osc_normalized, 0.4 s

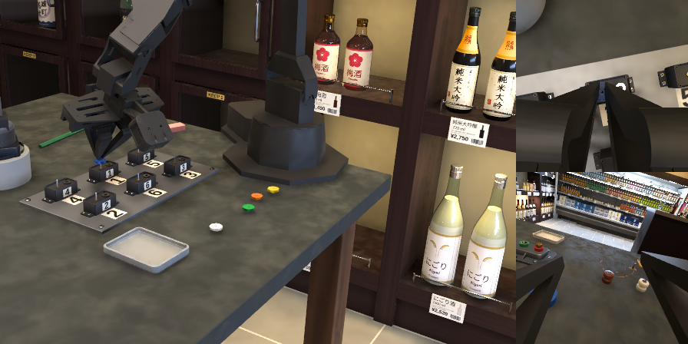R 295 -564 1051, 75 66 -7, 64 -70 31, 66. L 58 150 898, -39 -15 -91, -36 93 0, 5. Camera 1042 -35 1278, -84 39 -38, 40 92 5

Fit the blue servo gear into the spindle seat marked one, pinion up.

[0.000, 0.000, 0.000, 0.000, 0.000, 0.000, -1.00, 0.001, 0.002, -0.020, 0.003, -0.002, -0.004, 1.00]
